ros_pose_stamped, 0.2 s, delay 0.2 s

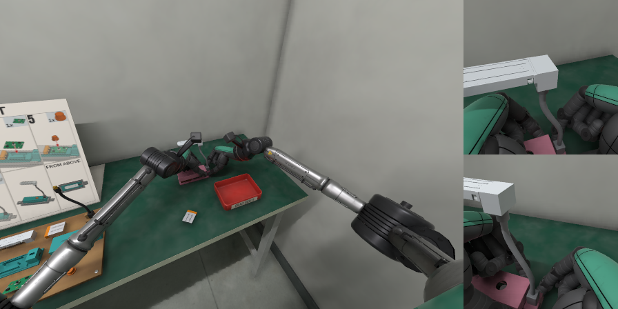R 629 -103 17, -9 58 -81, 98 17 2, 7, tips 17 33 123, 16 64 125, 6 45 62, -10 43 56, -22 41 51. L 626 -75 34, 9 -58 -81, -99 -14 -1, 21, tips 15 -21 124, 15 -68 125, 6 -45 62, -10 -44 55, -22 -42 50. Base. Camera 162 -26 446, 76 -26 -60, -29 -96 5
right_pose: {position: {x: 0.6292, y: -0.1033, z: 0.0170}, orientation: {x: -0.609, y: -0.731, z: -0.205, w: 0.230}}
right_gripper: {position: 0.0072}
right_thumb: {thumb_x: 0.0165, thumb_y: 0.0326, thumb_z: 0.1233}
right_index: {index_x: 0.0158, index_y: 0.0643, index_z: 0.1250}
right_middle: {middle_x: 0.0064, middle_y: 0.0452, middle_z: 0.0624}
right_ring: {ring_x: -0.0101, ring_y: 0.0430, ring_z: 0.0557}
right_little: {little_x: -0.0219, little_y: 0.0414, little_z: 0.0508}
left_pose: {position: {x: 0.6263, y: -0.0754, z: 0.0340}, orientation: {x: 0.717, y: -0.626, z: 0.235, w: 0.198}}
left_gripper: {position: 0.0206}
left_thumb: {thumb_x: 0.0146, thumb_y: -0.0208, thumb_z: 0.1244}
left_index: {index_x: 0.0147, index_y: -0.0677, index_z: 0.1252}
left_middle: {middle_x: 0.0063, middle_y: -0.0450, middle_z: 0.0620}
left_ring: {ring_x: -0.0099, ring_y: -0.0437, ring_z: 0.0549}
left_little: {little_x: -0.0222, little_y: -0.0423, little_z: 0.0504}
base: {forward: 0.0000, left: 0.0000, turn_left: 0.000}

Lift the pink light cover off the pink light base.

right_pose: {position: {x: 0.6283, y: -0.1031, z: 0.0026}, orientation: {x: -0.612, y: -0.730, z: -0.195, w: 0.233}}
right_gripper: {position: 0.0000}
right_thumb: {thumb_x: 0.0211, thumb_y: 0.0754, thumb_z: 0.0993}
right_index: {index_x: 0.0255, index_y: 0.0171, index_z: 0.0969}
right_ring: {ring_x: -0.0102, ring_y: 0.0433, ring_z: 0.0555}
right_little: {little_x: -0.0211, little_y: 0.0406, little_z: 0.0515}
left_pose: {position: {x: 0.6295, y: -0.0753, z: 0.0306}, orientation: {x: 0.717, y: -0.626, z: 0.234, w: 0.198}}
left_gripper: {position: 0.0060}
left_thumb: {thumb_x: 0.0167, thumb_y: -0.0441, thumb_z: 0.1188}
left_index: {index_x: 0.0185, index_y: -0.0446, index_z: 0.1179}
left_middle: {middle_x: 0.0063, middle_y: -0.0450, middle_z: 0.0622}
left_ring: {ring_x: -0.0100, ring_y: -0.0439, ring_z: 0.0546}
left_little: {little_x: -0.0219, little_y: -0.0423, little_z: 0.0507}
